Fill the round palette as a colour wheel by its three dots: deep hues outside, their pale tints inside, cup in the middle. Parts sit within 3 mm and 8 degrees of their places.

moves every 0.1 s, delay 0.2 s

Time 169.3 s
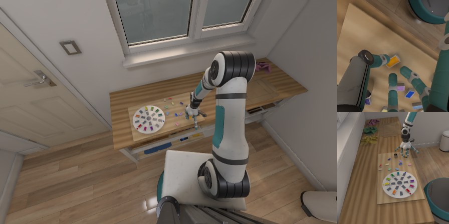C558 R545713372500600500400500505029t500477646i613463629m513518647r487519646l387464629e546560324

R500503499
hold
R501499499
hold
Rt500501500m499498500r501499500
Rt500505500m497496500r503496500
hold
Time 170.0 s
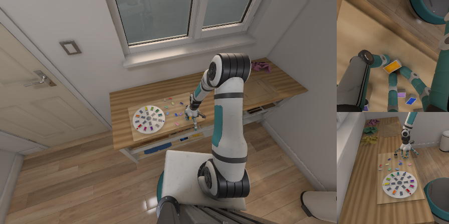C558 R545716372500600500400500505029t500477646i613463629m513518647r487519646l387464629e546563326

Rt500505500m496496500r503496500
Rt500505500m497496500r503496500
Rt500501499m499499499r500499499
R501498499t500502498i497501502m499498498r501499498l503501503
R501493499i496501504l504501504
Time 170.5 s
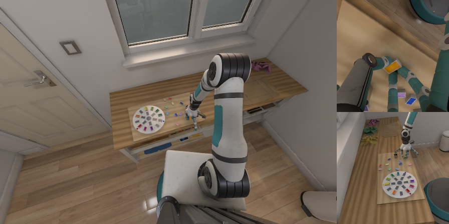C558 R545716372500600500400500505019t500483647i613463629m510514648r490515647l387464629e546563326

R499487499500499500500t500503499i495501504m499497499r501498500l505501504
R492482500500496500500i496501503r500498500l504501504
R483480502500494500500
R471481504500492500500i498501502l502501502
R462486505500490500500l501500500
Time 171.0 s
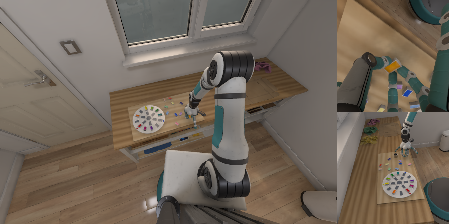C558 R542711373500600500400500501019t500482647i607465634m510514647r490515647l392465633e545559324

R456492505500489500500
R452497506500489500500
R451499506500489500500m500498499l501500501
R451499506500489501500
R452499506500489501500
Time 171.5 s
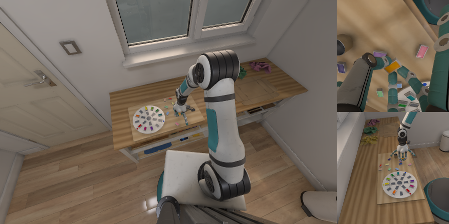C558 R519706376501600500402501481019t500482647i606466635m510514647r489514646l393465634e534558321

R452499506500489501500
R452499506500489501500
R451499506500489501500
R451499506500489500500
R451499506500489500500
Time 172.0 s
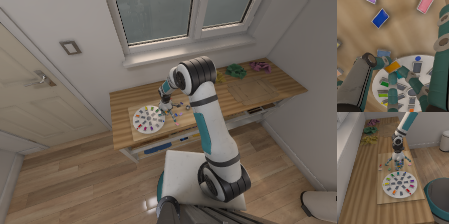C558 R492706380500600500408500461019t500482647i606466635m510514647r489514646l395465636e520563321

R452499506500489501500
R452499506500489501500
R452499506501489501500
R452499506501489501500
R455501505500489501500
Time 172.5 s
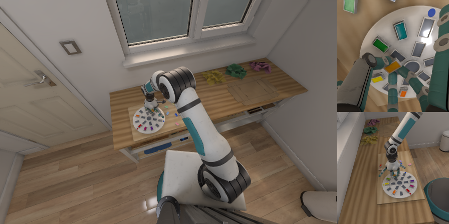C558 R464706384501600499418500442019t500482647i606466635m510514647r489514646l395465636e507573321

R459504505500489500500
R469508504500491500500
R479509502500493501500
R490505501501496501500
hold
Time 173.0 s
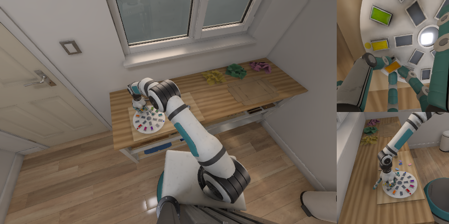C558 R443709387501600499431500428019t500482647i606466635m510514647r489514646l395465636e497587321

R501499498
R501499499500500501500
hold
R501499499
hold
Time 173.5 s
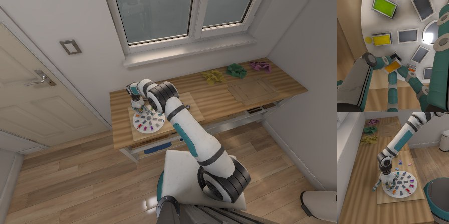C558 R441710387500600500433500426019t500482647i606466635m510514647r489514646l395465636e495590322

R501502499
R501505499
R501506499
R500504499
R501503499
R501501499
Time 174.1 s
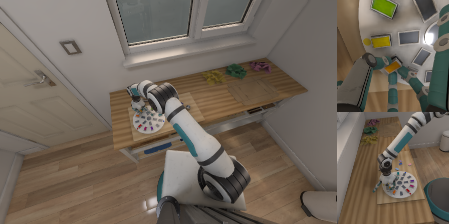C558 R441712387500600500433500426019t500482647i606466635m510514647r489514646l395465636e495592322

R501500499
hold
hold
hold
Rt500502499m500499500r500499500
R501499499500501500500t500501500m499500500r500499500
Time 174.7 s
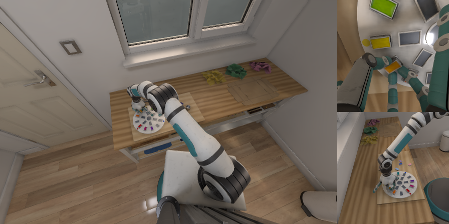C558 R441713387500600500433500426019t500482647i606466635m510514647r490514646l395465636e495592322

Rt500499500m500501500r500501500
Rm501501500r499501500
Rt500498500
Rm502501500r499501500
R501497499t500496500m503503500r498503500
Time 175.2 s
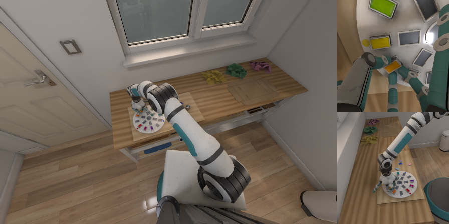C558 R441714387500600500432500426022t500481647i606466635m511515647r489515647l395465636e495593322

R501496499i503499497l496499497
R501491499i505498496l495499495
R502486500i506498495l494499495
R508482504500497500500l497499497
R516483508500495500500i502499498
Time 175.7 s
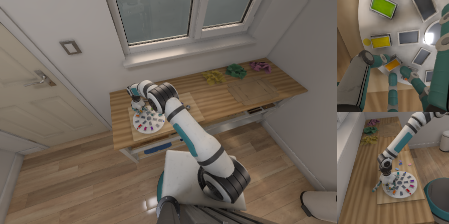C558 R441711387500600500432500426029t500477647i609464633m513518647r487518647l391464633e495591322

R527488514500494500500l496499496
R535495520500492500500i501500499
R541499523500491500500
R543499524500492500500
R544498524500492500500
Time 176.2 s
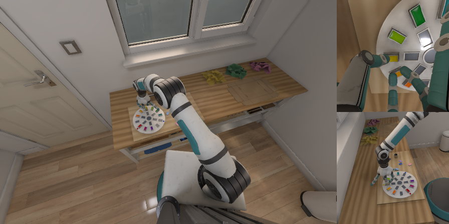C558 R454706395500600500441500419030t500477647i611464631m514518647r487518647l391465632e501586324

R545499524501491500500i502499498
R545499525501491500500
R545499525500492499500
R544499524500492499500i501500499
R543500524501492500500
